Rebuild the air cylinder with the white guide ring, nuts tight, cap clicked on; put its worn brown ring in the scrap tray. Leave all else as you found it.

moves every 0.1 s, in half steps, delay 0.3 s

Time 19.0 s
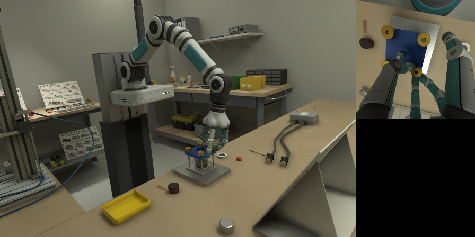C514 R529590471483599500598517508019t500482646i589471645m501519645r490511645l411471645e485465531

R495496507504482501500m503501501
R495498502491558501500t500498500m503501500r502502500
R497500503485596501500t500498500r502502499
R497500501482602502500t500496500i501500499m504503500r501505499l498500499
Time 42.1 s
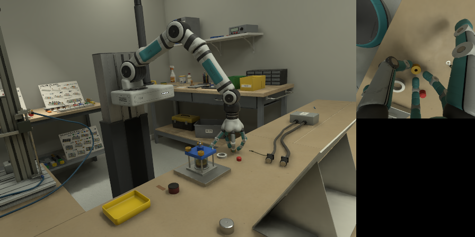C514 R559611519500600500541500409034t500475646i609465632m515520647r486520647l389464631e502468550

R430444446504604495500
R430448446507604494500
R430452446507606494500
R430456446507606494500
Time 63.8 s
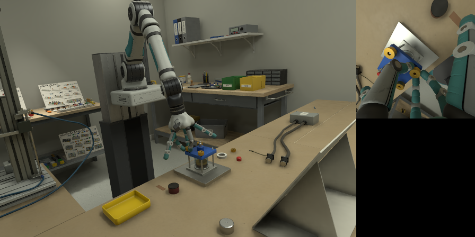C514 R503590473517599499455509589021t500481647i612464629m511514648r490516647l387463629e463449532

R499496502481398499500i494502505l506502505
R499498502480398501500t500508496i494502504m496493496l505502504
R499498502482396502500i494502504
R499496502482396502500i493502504r505495497
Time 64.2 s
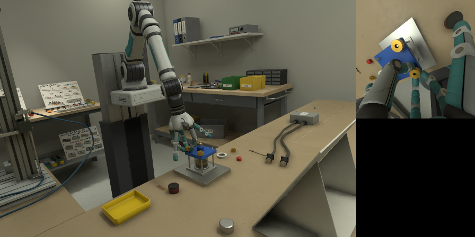C514 R503590473517599499422514561020t500482646i605466636m510515647r489515646l395466636e463449531

R497498501483398500500i493502504l501500501
R497498501481398499500
R497498501481396499500i495502503m495494496r504495497
R499496502481396499500
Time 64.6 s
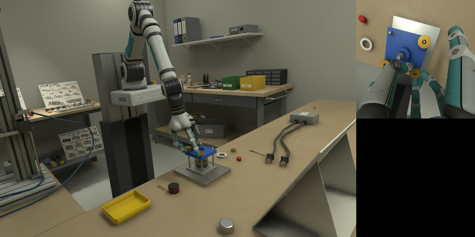C514 R503590473517599499402516486020t500482646i598468641m511514647r489515646l399467640e463449532

R497498501482396502500
R497498501482396502500
R497498501483396500500
R497498501481398499500
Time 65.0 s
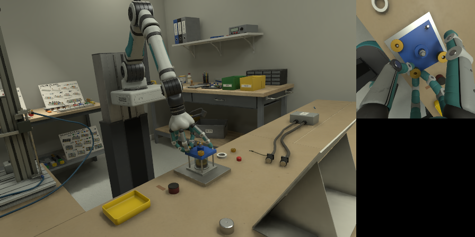C514 R503590473518598499441510420020t500482646i592471644m511514647r489515646l400467640e463449532

R497498501480398501500
R497498501480396501500
R498498499480396501500
R496496499480398501500
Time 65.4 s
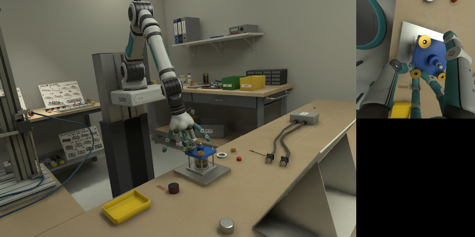C514 R503590473517598500505499400020t500482646i591471645m511515647r490515646l400467640e463449531

R498496499483398500500t500506497i499500500m496492495r504493496
R498498499483396500500
R498498499480396501500
R498498499480396501500
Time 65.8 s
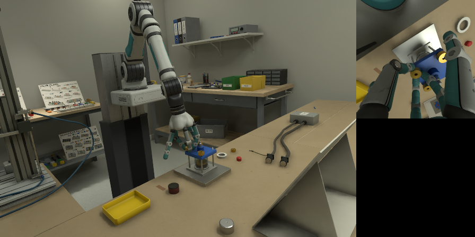C514 R503590474517599499580486441020t500483645i591471645m511516647r490516647l400467640e463449532

R500498500481398499500
R498498499481398499500
R498498499480396501500
R499498502480396501500
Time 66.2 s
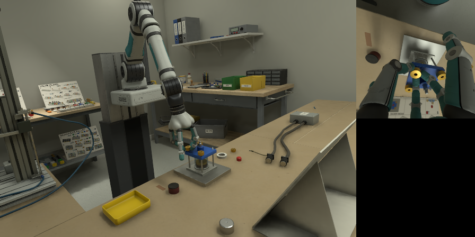C514 R503590473517599499597483517020t500483646i590471645m511514646r490516647l400467640e463449532

R499498502482398502500
R498498499484404503500
R500496500492440505500i499500500m495494497
R502492501497478509500
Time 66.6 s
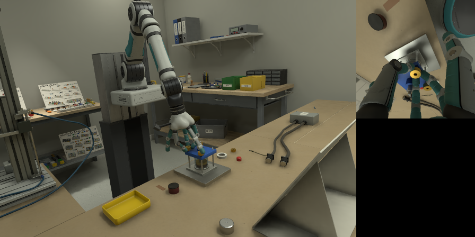C514 R503590473517598499557491582020t500482646i590471645m511514646r490515646l400467640e463449532

R502490501500496513500
R499488502500502513500
R499484502499502508500
R500482500
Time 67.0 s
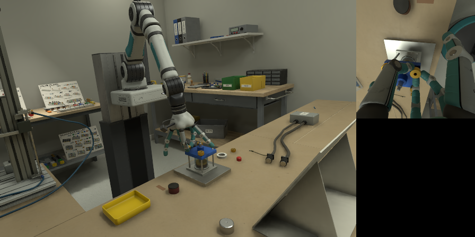C514 R503589473513599500514498599020t500482646i589471645m511514646r490515646l400467640e464449532

R497488501
hold
hold
hold
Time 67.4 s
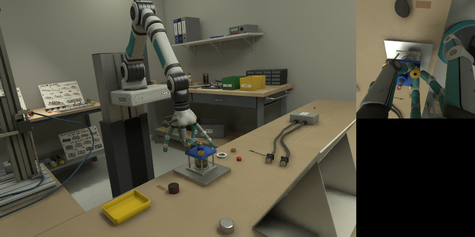C514 R503586473507600499514500599020t500482646i589471645m511514646r490515646l400467640e465448534

hold
R498486489502514501500
R496480471504534501500
R491494443504562501500
R489514419506586502500
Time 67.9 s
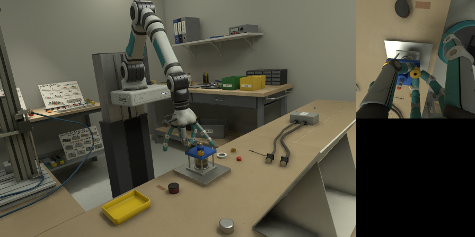C514 R503586473507600499514500599020t500482646i589471645m511514646r490515646l400467640e465448534

R488530406506600502500
R487538402505608504500
R486546401503610503500
R486552401503608503500
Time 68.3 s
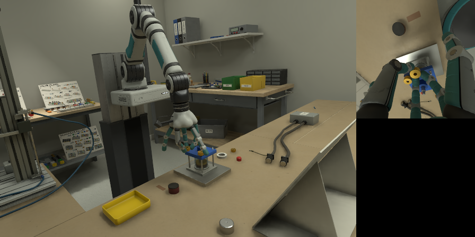C514 R502585462505600500555497583020t500482646i589471645m510514646r490515646l400467640e465453528

R486556405501606503500
R488560410500602504500
R491560422499588504500
R493560438497570501500t500508496m497494497
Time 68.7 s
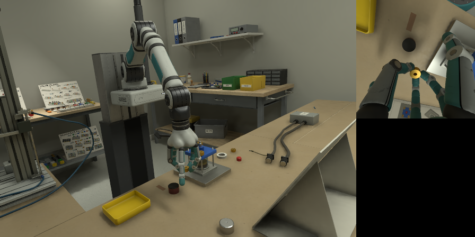C514 R499597437502600501600498507020t500482646i589471645m510514646r490515646l400467640e466472515

R495550462497544501500
R497542484498520499500t500506497m497495498r503495497
R499524497t500502499m499498499r501498499
R499508502t500499500m499500500r499500500
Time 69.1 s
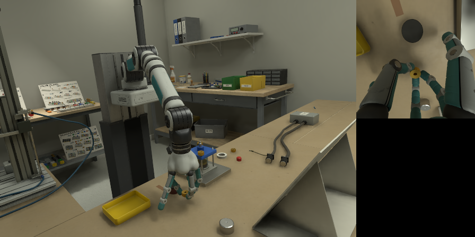C514 R497611421500600501586500449020t500482646i589471645m511514646r490515646l400467640e466497506

Rm500501500r499501500
hold
Rt500499500m501502500r499501500
Rt500497500i502499499m502503500r498503500l499500499
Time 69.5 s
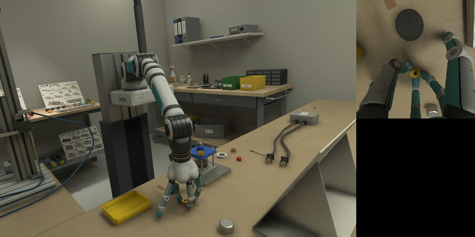C514 R497615420500600500584500445022t500480646i589471645m511514647r489515646l400467640e465505505

Rt500496500m504505500r497504500
Rt500496500m503504500
R499496502t500497500r499502500
R499478502500502500500t500497500m500501500
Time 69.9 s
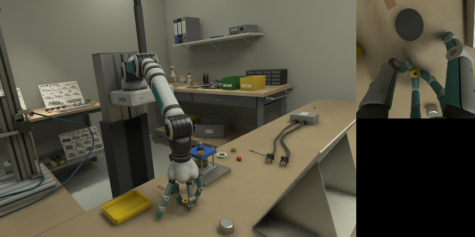C514 R497615420500600500584500445026t500479646i589471645m512516646r488517646l400467640e465505505

R500454504500506500500t500499500i506498497l496499498
R506432517502536501500t500501500i512496493l492497494
R512422532504570501500i513496492l491497493
R516428538506590502500i512496492l492497493
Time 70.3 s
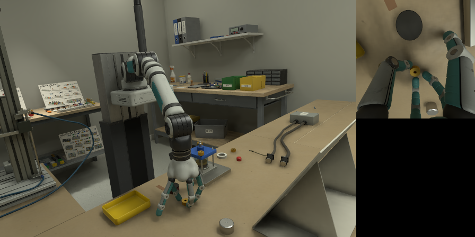C514 R497613420500600500583500444033t500475646i590470644m514520646r486520646l399467639e465503505

R517442540506598502500i510497493
R518454543506600502500i508498494l497499497
R518458543505600504500i506498495l497499497
R516462542507602505500
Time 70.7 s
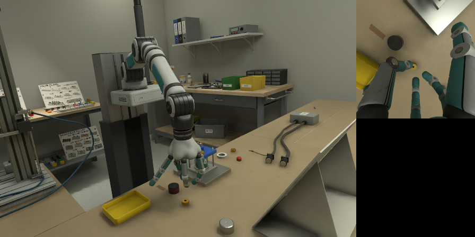C514 R500599425500600502551502414032t500476646i603466637m514520646r486520646l391464632e466488508

R516466542507602505500l497499497
R516468542506600507500
R519470541506600507500
R519472541507602509500
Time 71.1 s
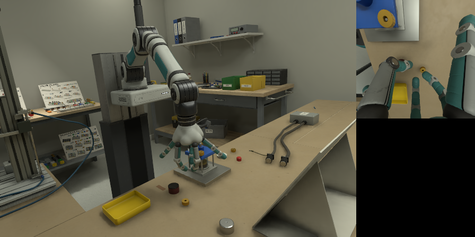C514 R504589435500600506468506405032t500476646i613463629m514520646r486520646l389464631e468478513

R516474542507600509500
R516478542507600511500
R517480540506600513500
R519482541506600513500
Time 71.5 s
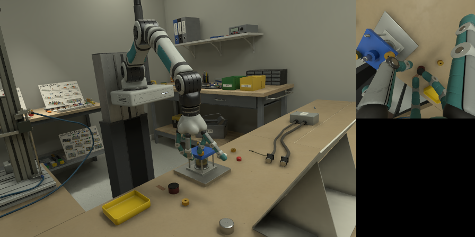C514 R508583444500599511412505454032t500476646i613463629m514520646r486520646l389464631e469470517

R518486543506600513500
R516492542505602515500
R513502535506586513500
R510510525505560508500
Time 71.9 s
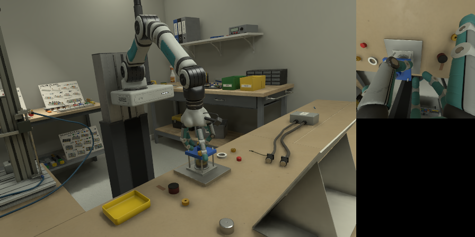C514 R512580453501599514404497527032t500476646i613463629m514520646r486520646l389464631e470465521

R503512514502534505500m501500500
hold
hold
R499498502
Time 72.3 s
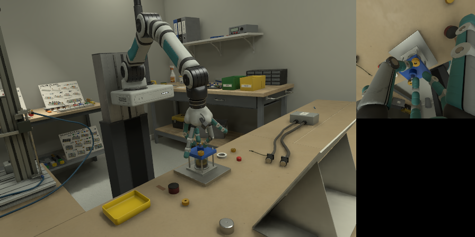C514 R515581460501598517433488574032t500476646i613463629m514520646r486520646l389464631e471463523

hold
hold
R497502501
R498518499
R498536499
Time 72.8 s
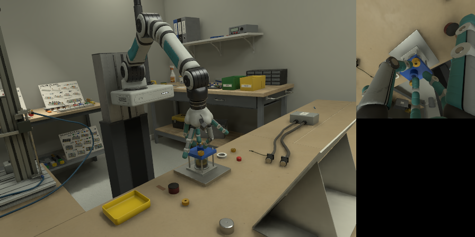C514 R515581460501599517435487575032t500476646i613463629m515520646r486520646l389464631e472463523

R500540500
R499534502m499499500r500499500l498500498
R497518503t500504500m497497500r502496500
hold
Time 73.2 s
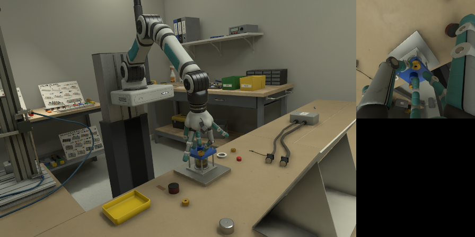C514 R515586460501598517435487575032t500476646i613463629m515520646r486520646l389464631e473465522

R499498502t500504500m497496500r502497500
Rt500504500m497496500r503496500
Rt500504500m497496500
Rt500500499m499499500r500499500
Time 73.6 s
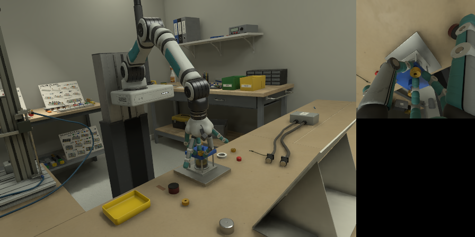C514 R515590460501598517435487575027t500479646i613463629m513518647r488517646l390464632e473468521

Rt500504497i499501501m497496497r502497497l498499498
Rt500508495i496502504m495493495r505494495l502500501
Rt500510495i494502506m494492495r506492495l505501504
R500498500501494498500i494502505r505493496l506502505
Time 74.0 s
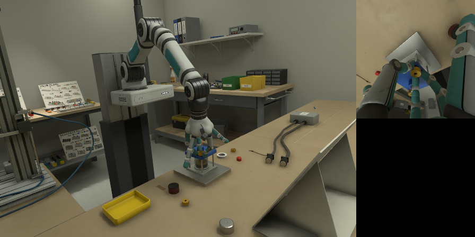C514 R515590460501599517435487575023t500481646i613463629m511516647r489516647l390465632e473468521

R498496499501458492500i494502505l504502503
R497496501499420487500i494502505l503501502
R499498502498402482500i494502505m496492495r507494495
R499496502498398482500
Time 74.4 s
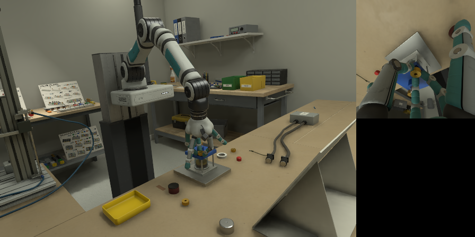C514 R515590460501598518431488571020t500482645i606466635m510515646r489515646l397467638e473468521

R498496499498398482500
R500498500499398480500
R500498500501398481500
R499496502500400483500
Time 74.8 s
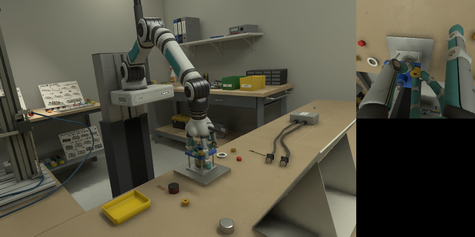C514 R515590460500599517400499506020t500482646i600468640m510515646r488514645l403468642e473468521

R499496502498400482500m497494497r507496497l497499498
R499498502499398480500
R499498502499398480500m499492497
R502498501501398481500m502489497r506497498
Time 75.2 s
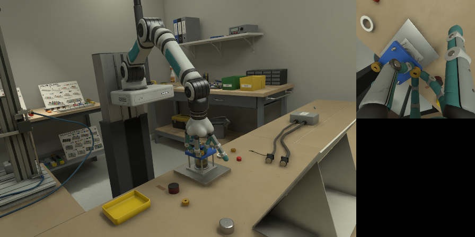C514 R515590460500598517424511436020t500481646i600468640m510515645r489513645l403468642e473468521

R502498501501398481500t500510495m505487497
R504498501499398480500t499511494m509485497r503497499
R506496502499398480500t499511494m512485498r504496498
R507496505499398480500t499512493r505496497
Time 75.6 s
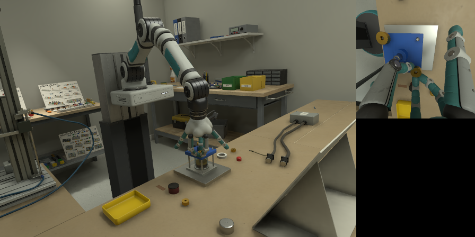C514 R514590460500598517492517402020t500481646i600468640m502519645r491513644l402468641e473468521

R509496505499398480500t500509495m507489498
R507496509500398483500t500509496m502491497r504499498
R505496510500396483500m501490497
R505496510501396481500
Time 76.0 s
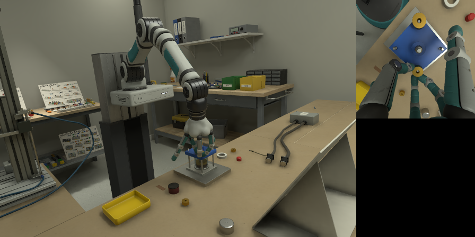C514 R514590459501599517564512424015t500483645i600468640m503517645r491509644l402468641e473468520

R503498510501398481500t500505498m500495498r503499499l499500499
R500498511500400483500t500501499m501499499r501500499l499500500
R500498511499412485500t500499500m501500500r501500500
R499498508501484498500t500499500m502500500r502501500
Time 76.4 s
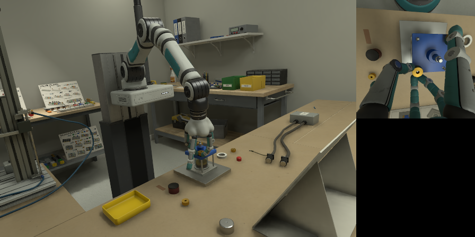C514 R515590459501599517600500491016t500483646i600468640m501517645r489509644l402468641e473468521

R497500508502560511500t500499499m502500500r502502499
R498500506503596516500t500499499m503500500r502502499l501500501
R499500504502604518500t500498499m503502500r501503499l500500501
R499500504502604518500t500498500r501502499
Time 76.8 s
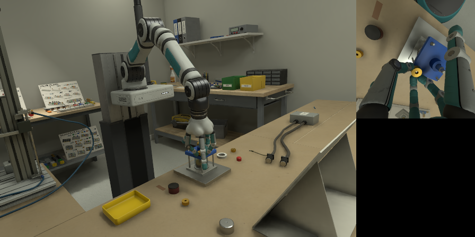C514 R515590460501599517597495524020t500481646i600468640m501519645r487510645l401468641e473468521

R499500504502602518500
R497498501500600517500r500499499
R497498501500600517500t500501500
R497498501502602518500r500498499
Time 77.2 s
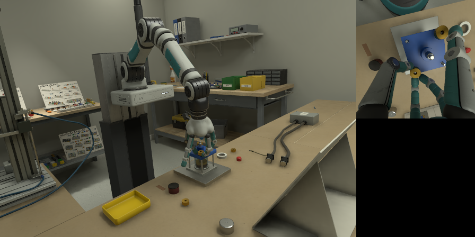C514 R515590460501598518586508450025t500479645i600468640m504521644r488515644l402468642e473468521

R497498501502602518500r500497499
R497498501502602518500
R499498502502602518500
R499498502500602517500r501497500
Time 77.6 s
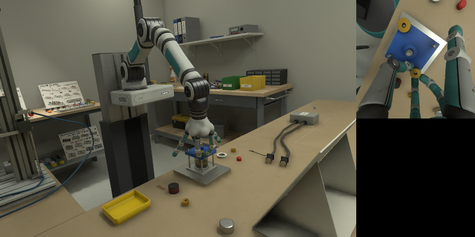C514 R515590460501598518526517405025t500479645i600468640m504521645r487514644l403469642e473468521

R499498502500602517500
R499498502502602518500
R499498502502600518500
R499498502500600517500
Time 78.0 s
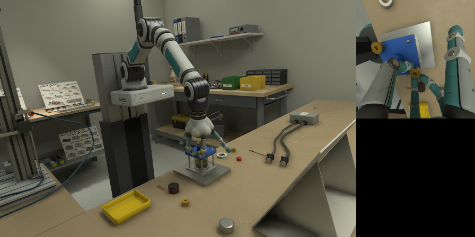C514 R515590460501598517450515415025t500479645i600468640m504521645r487513644l403469642e473468521

R499498502500602517500r501497498
R500496500502602518500r502497498
R500498500502602518500
R499498502500602517500t500500501i513496489m508495502r500503501l484495487
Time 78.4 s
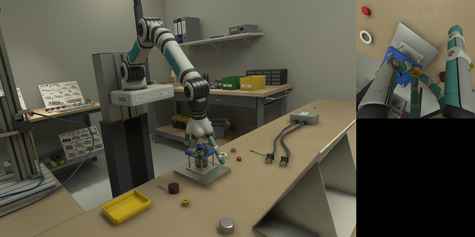C514 R515590460501598517404506473024t500479645i600468640m504521645r487513645l403469642e473468521

R499498502499602519500t500502501m506493502
R500498500500594517500t500503501
R500498500500558511500t500504500m499495500r499502501
R497498501501520503500t500505500m500500499
